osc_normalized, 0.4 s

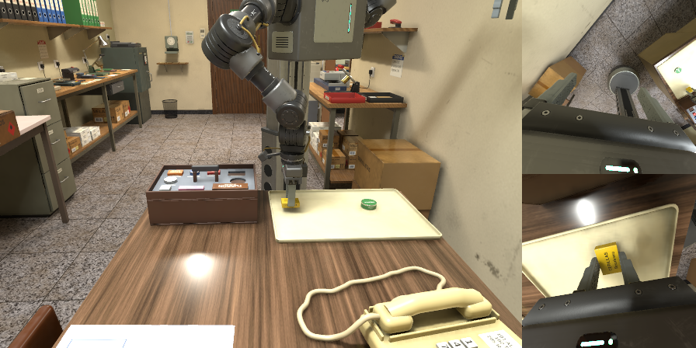R 368 -405 37, 0 0 -100, -82 57 0, 35. L 539 377 567, 0 0 -100, 0 -100 0, 110. Base. Camera 1045 -1031 489, -74 56 -37, 60 80 0

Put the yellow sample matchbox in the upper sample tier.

[-0.087, -0.051, 0.529, 0.000, 0.000, 0.000, 0.50, 0.000, 0.000, 0.000, 0.000, 0.000, 0.000, -1.00, 0.000, 0.000, 0.000]
